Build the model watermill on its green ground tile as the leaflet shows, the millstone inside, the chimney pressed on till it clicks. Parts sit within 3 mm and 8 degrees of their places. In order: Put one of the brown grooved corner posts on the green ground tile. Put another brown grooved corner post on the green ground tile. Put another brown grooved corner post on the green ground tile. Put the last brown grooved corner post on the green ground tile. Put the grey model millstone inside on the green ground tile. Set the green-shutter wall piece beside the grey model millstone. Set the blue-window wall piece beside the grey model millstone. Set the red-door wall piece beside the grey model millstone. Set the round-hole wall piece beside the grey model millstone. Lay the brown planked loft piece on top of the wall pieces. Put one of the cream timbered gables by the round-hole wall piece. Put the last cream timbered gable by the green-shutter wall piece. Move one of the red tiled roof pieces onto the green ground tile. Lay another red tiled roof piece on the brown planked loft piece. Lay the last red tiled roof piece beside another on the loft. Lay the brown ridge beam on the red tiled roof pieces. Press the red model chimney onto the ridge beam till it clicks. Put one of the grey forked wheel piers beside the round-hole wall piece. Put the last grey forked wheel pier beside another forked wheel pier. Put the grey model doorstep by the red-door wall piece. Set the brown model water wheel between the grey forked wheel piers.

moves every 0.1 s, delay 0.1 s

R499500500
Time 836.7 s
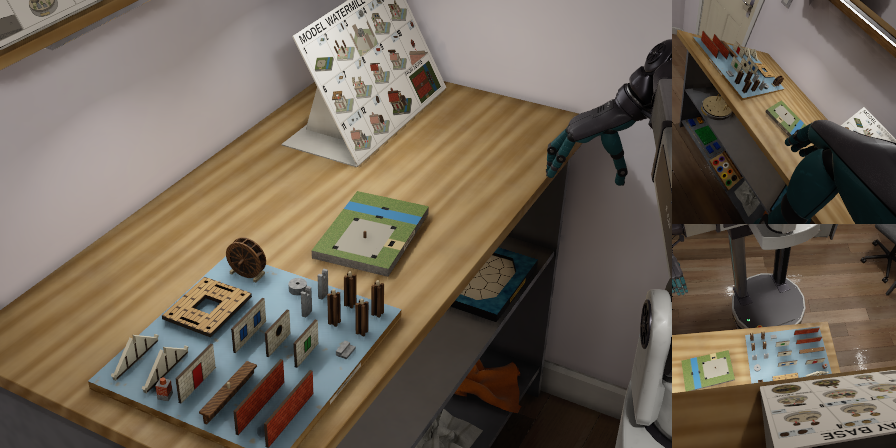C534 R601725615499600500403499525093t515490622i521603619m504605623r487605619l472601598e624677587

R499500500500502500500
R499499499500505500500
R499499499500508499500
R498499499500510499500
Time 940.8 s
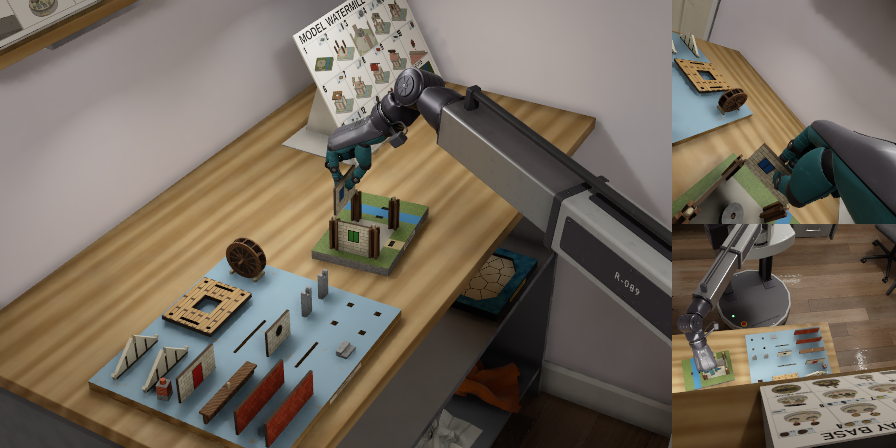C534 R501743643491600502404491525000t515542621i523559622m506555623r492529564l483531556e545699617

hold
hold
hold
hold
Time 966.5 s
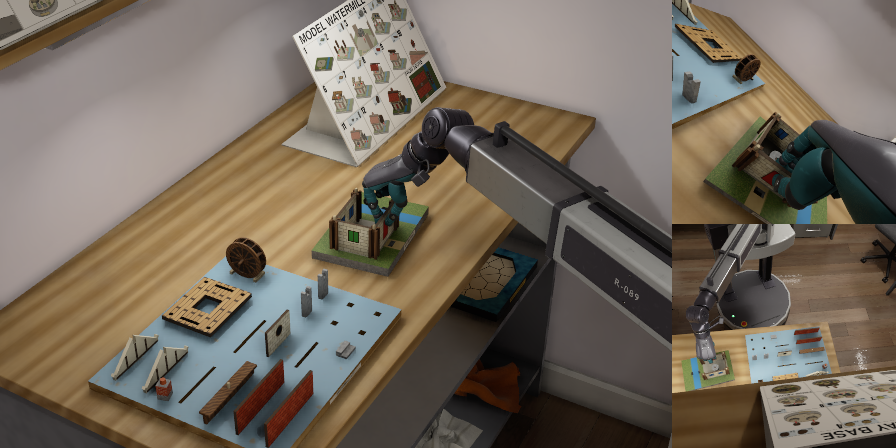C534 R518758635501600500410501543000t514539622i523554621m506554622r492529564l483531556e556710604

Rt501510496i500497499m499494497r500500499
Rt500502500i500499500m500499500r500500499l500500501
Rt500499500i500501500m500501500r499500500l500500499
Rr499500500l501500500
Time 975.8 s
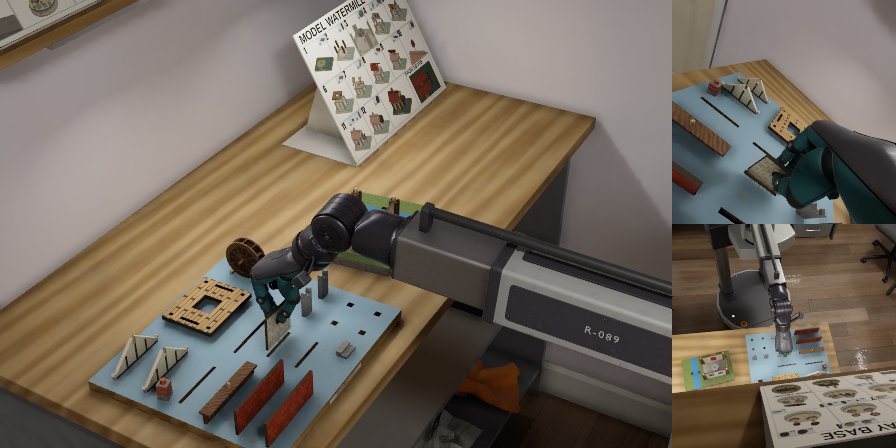C534 R472756565500600499414500551000t515539621i524554621m505554623r492529570l483530560e519708542

R500499500
Rm500491495r500500496l500501498
hold
hold
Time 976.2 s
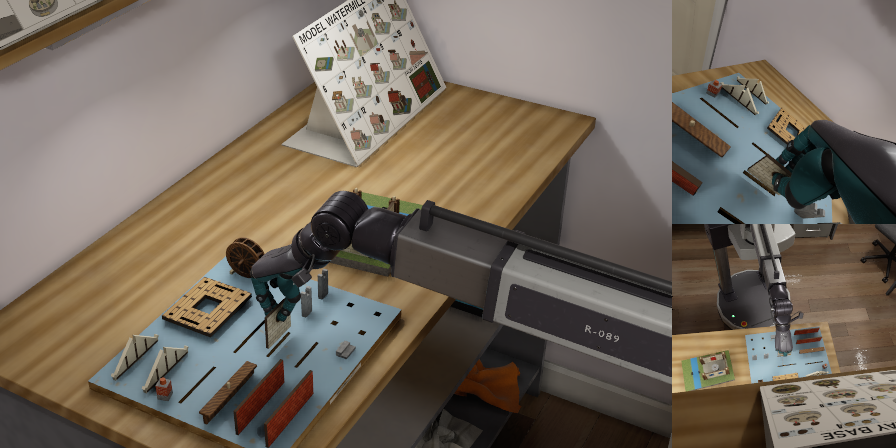C534 R472755565500600499414500551000t515539621i524554621m505554623r492528567l483530558e519708542

hold
R500492501500501500500r500501498
R500484503
R503477508500503500500
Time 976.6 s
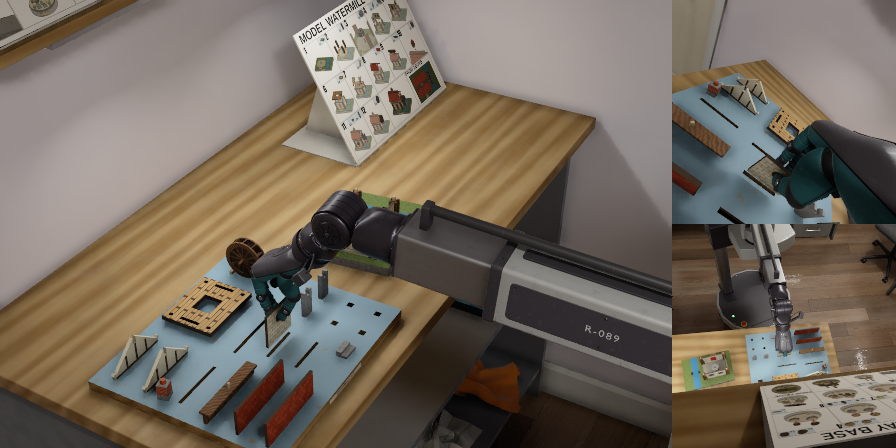C534 R472754565500600499414500551000t515539621i524554621m505554622r492528565l483531556e519707542

R506475514500506500500
R510478521501510500500
R512485527501514499500
R515491532501516499500
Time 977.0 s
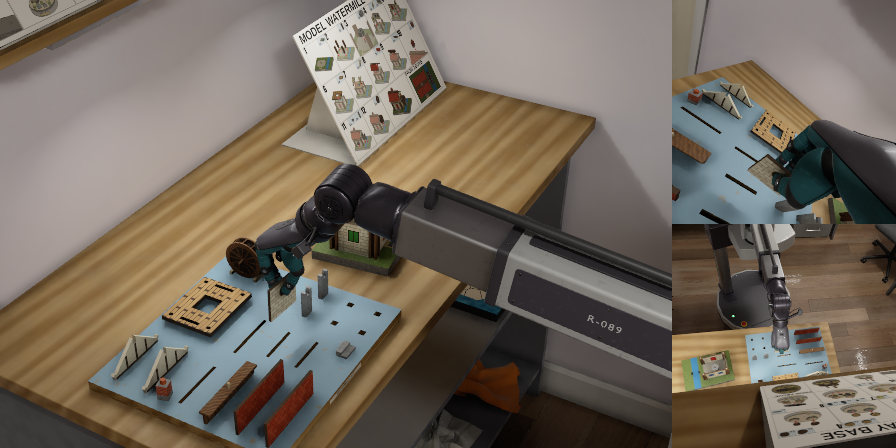C534 R475744570500600500419500559000t515539621i524554621m505554622r492529564l483531556e521699545

R517495536501518499500
R518497538501519500500
R518498539501519500500
R519498539501519499500
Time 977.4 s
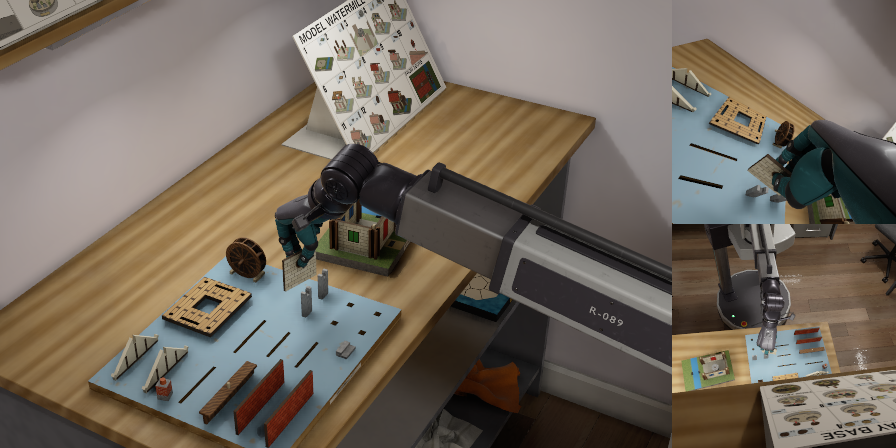C534 R482741585500600500436500577000t515539621i524554621m505554622r492529564l483531556e523696552

R519498539501519499500
R518497538501519499500
R518497538501519499500
R518498538501519499500
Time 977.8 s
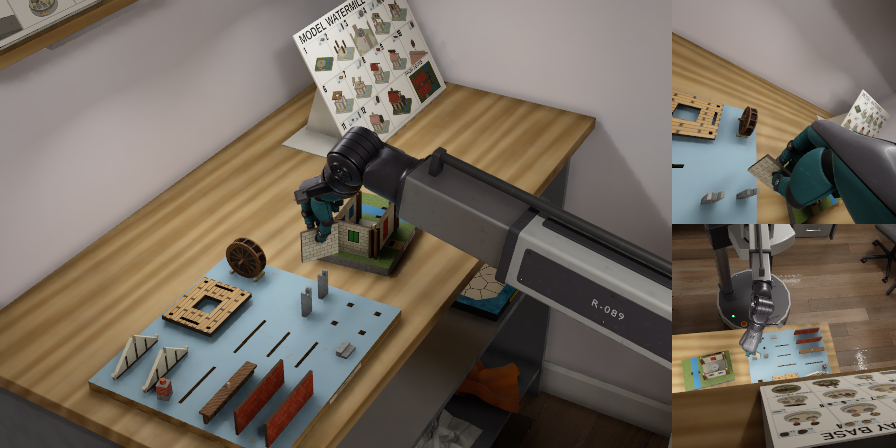C534 R490740601501600500459500591000t515539621i524554621m505554622r492529564l483531556e523695562

R518498538501518499500
R518498538501519499500
R518497539501519499500
R517497539501519499500
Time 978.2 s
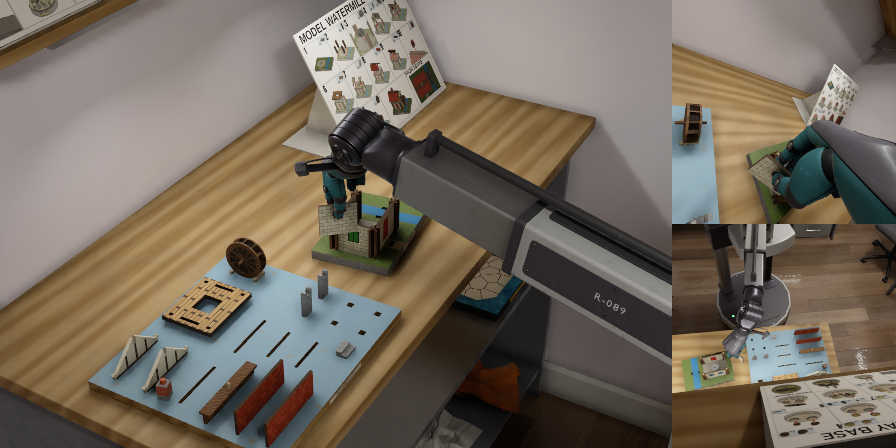C534 R498739617502600501485500599000t515539621i524554621m505554622r492529564l483531556e523694573

R518498538501518499500t501517493
R518498538501519499500
R518497538502519499500
R517498537501518499500
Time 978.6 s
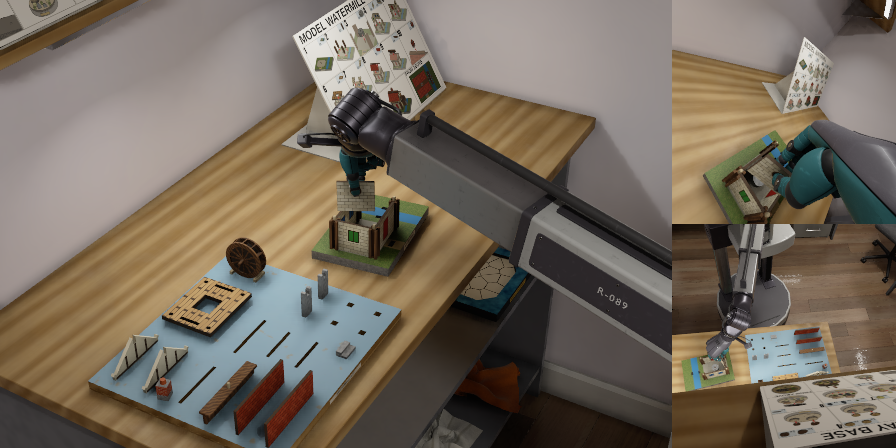C534 R506738633503600501513499599000t514539622i524554621m505554622r492529564l483531556e522693587

R517499535501517499500
R513500529501514499500
R509502521501511499500
R505505512
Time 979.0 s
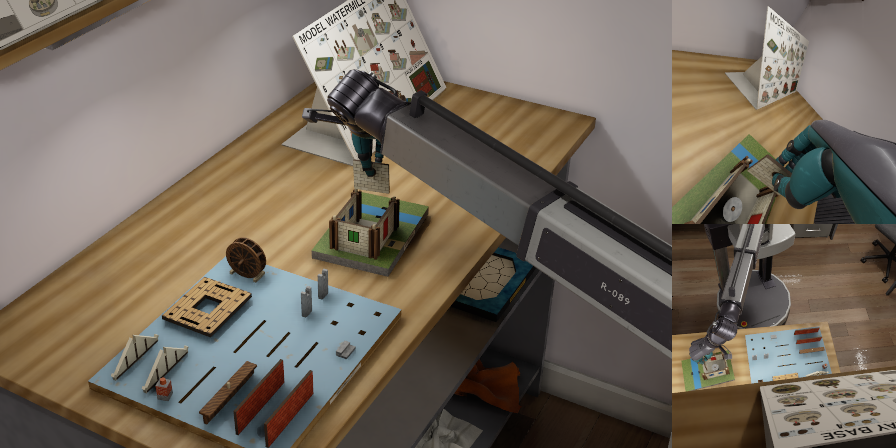C534 R513738647503600501536498593000t514539622i524554621m505554622r492529564l483531556e521692601

R503506505500503499500
R501505501
R500504500
hold
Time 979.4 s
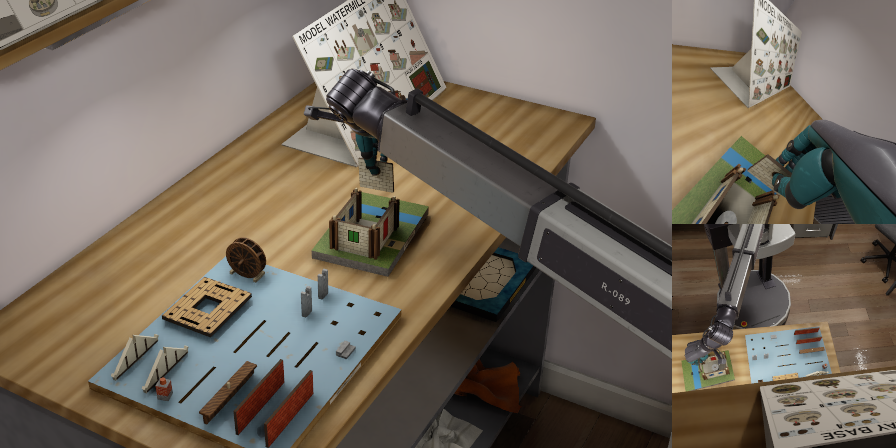C534 R515740650505600501542498591000t514539622i524554621m505554622r492529564l483531556e520694605

hold
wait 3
R499499499
hold
hold
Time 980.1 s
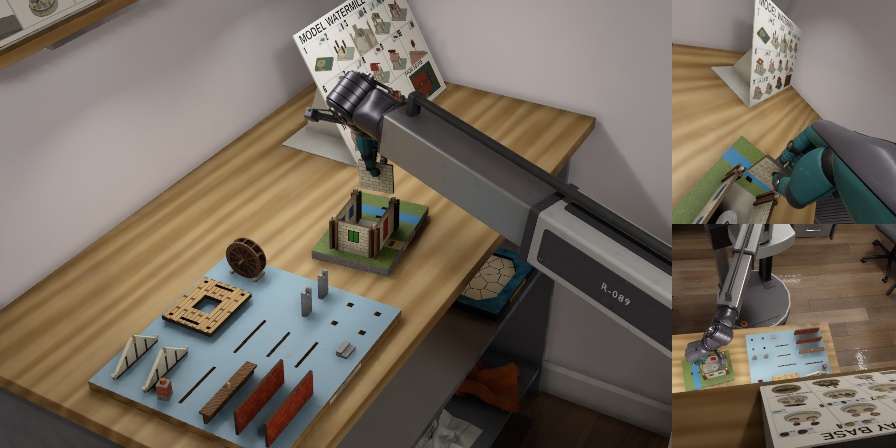C534 R515740650505600501542497591000t514539622i524554621m505554622r492529564l483531556e520695604

R499500500
hold
hold
Ri497491497
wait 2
R499501500500500501500
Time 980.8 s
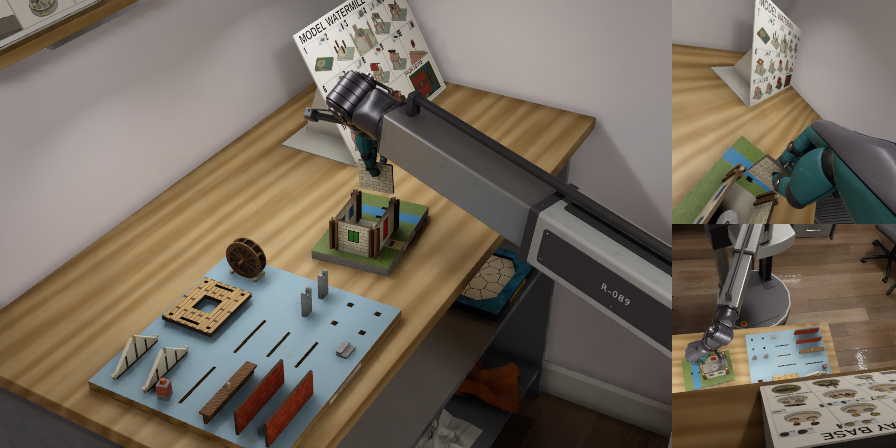C534 R515740650505600501542497591000t514539622i523554621m505554622r492529564l483531556e520695604

R499503500500500502500i499493497
R500505500500500503500
R500505500499500503500
R499505500
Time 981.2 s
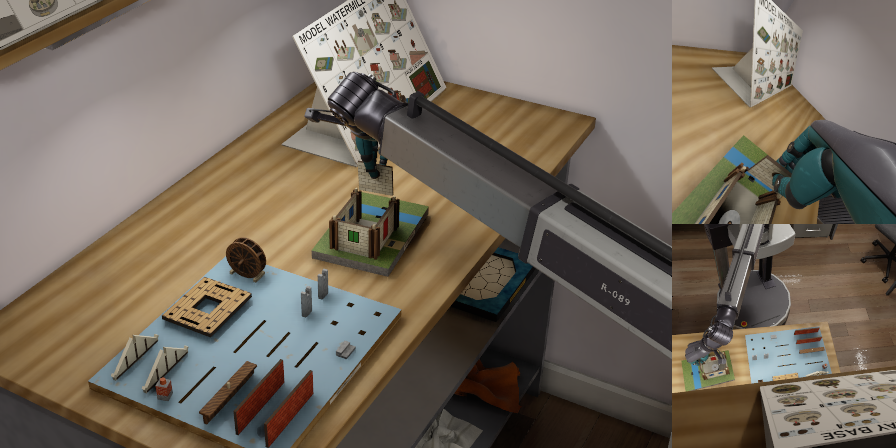C534 R515741650502600501542499591000t514539622i523554621m505554622r492529564l483531556e521696604

R499504500
R499503499
R500503499
R499503500
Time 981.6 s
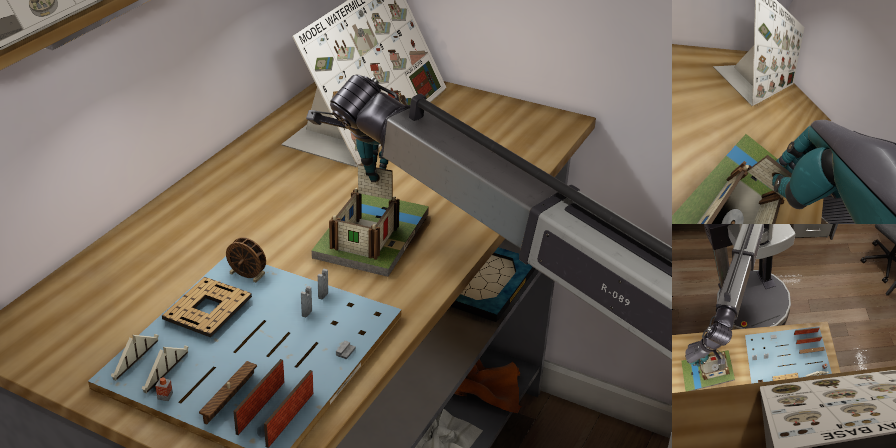C534 R515743650501600500542500591000t514539622i523554621m505554622r492529564l483531556e521697605

R499503500
hold
hold
hold
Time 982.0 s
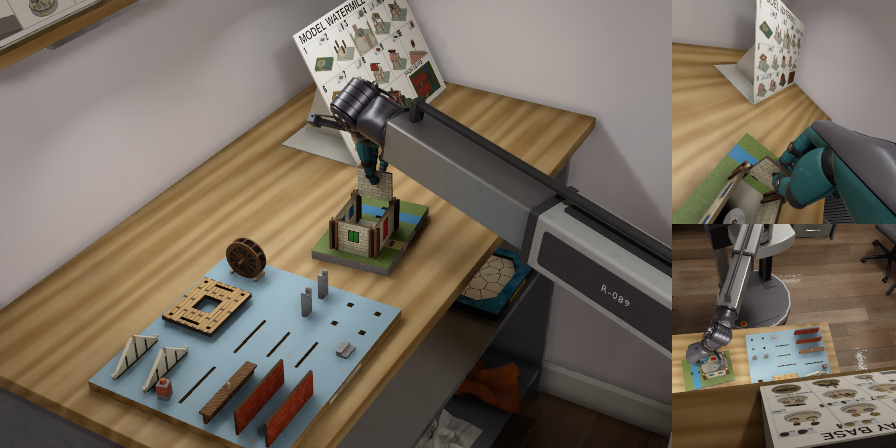C534 R515744650501600500542500591000t514539622i523554621m505554622r492529564l483531556e521698605

R500506500
R500513500
R499517500
R499518500
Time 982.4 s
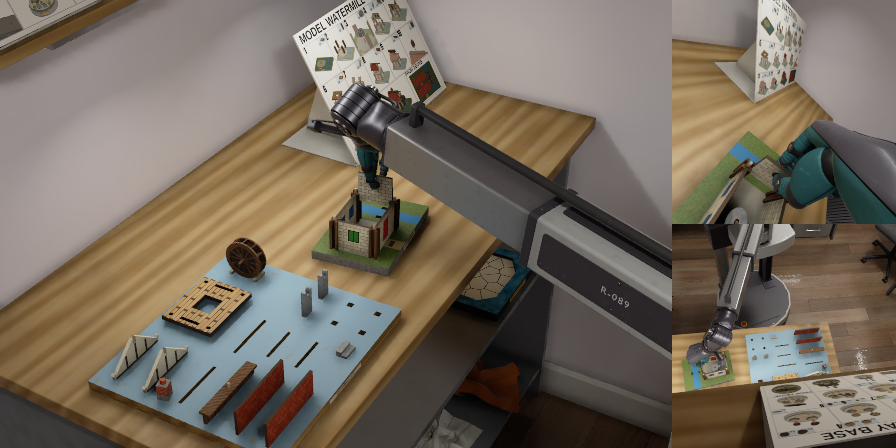C534 R515747650501600500542500591000t514539622i523554621m505554622r492529564l483531556e521700605

R499518500
R499518500
R499516499
R500514499
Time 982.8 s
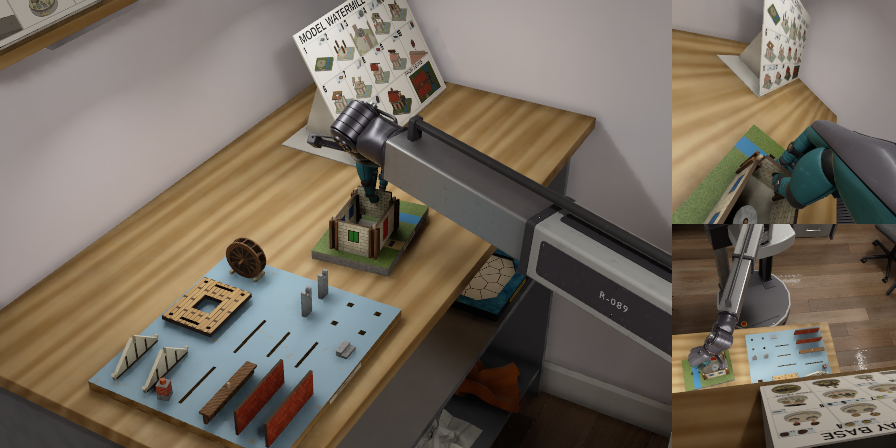C534 R514755650501600500542500591000t514539622i523554621m505554622r492529564l483531556e521707605

R500508500
hold
hold
hold
Rt500509497i500496499m500495498
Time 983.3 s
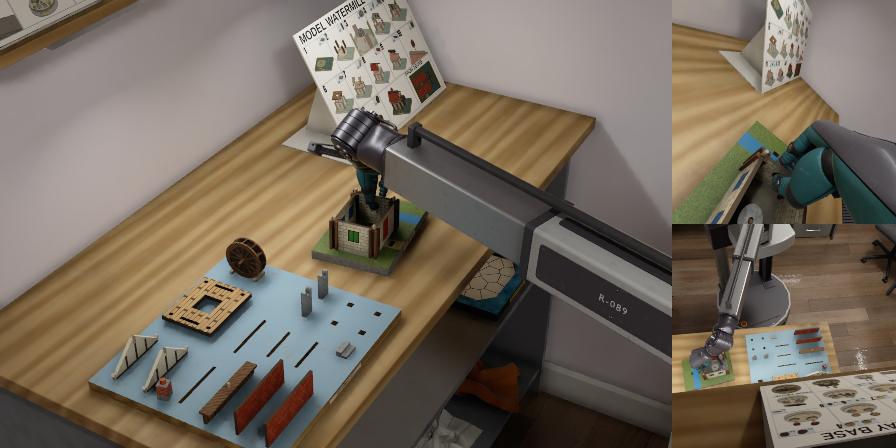C534 R515758650501600500542500591000t514539622i523554621m505554622r492529564l483531556e521710604

Rt501500500i500501500m500499500r500500501
Rt500499500m500501500r500500501
Rr500500499
Rt500500499i500501500m500501499r500500499
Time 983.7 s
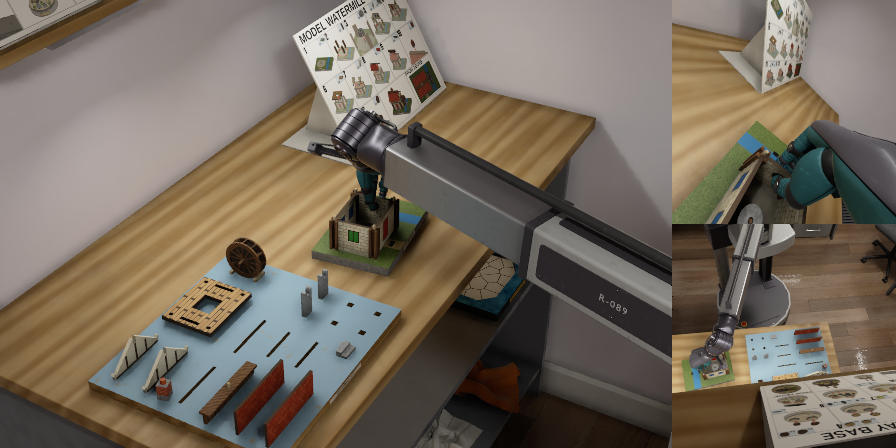C534 R515758650501600500542500591003t514537622i523555621m505555623r492529565l483531556e521710604

Rt500499499m500501499
Rt500496499i500505501m500505500r500500501
Rt500496500i500505501r500500505l500500502
Rt501497501i501505501m501505501r500499506l499500507
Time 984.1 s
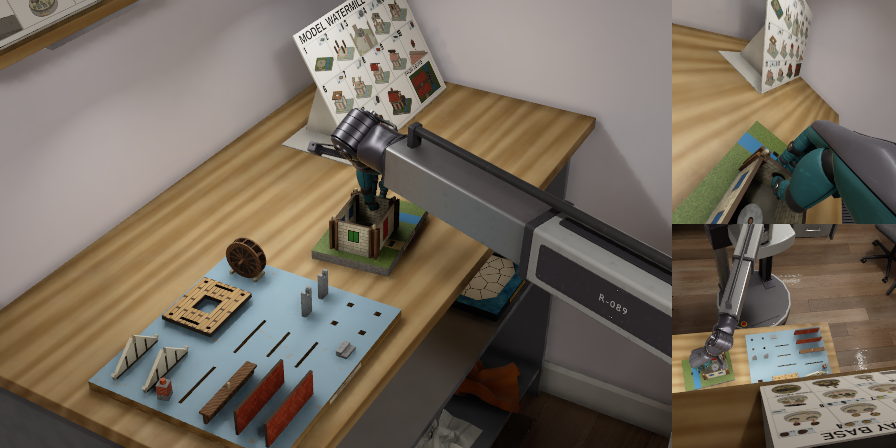C534 R515758650501600500542500591006t514536621i523557622m505557622r492529565l483531556e521710604

Rr499501509l499500510
Rr499502508l499501507
Ri500501500r499503506l500501507
Rr500502504l500501505
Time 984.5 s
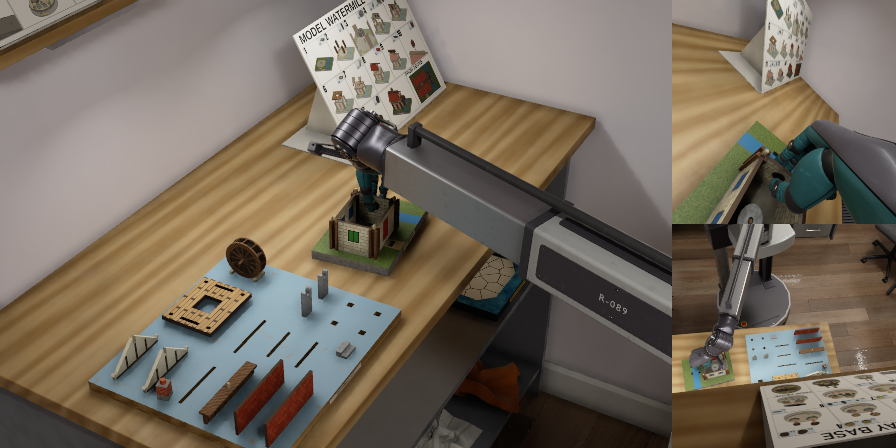C534 R515758650501600500542500591014t515533622i524561623m506562623r491530575l482532566e521710604

hold
Rr500500501
R499495500l500500501
R499487500
R498480499500499500500
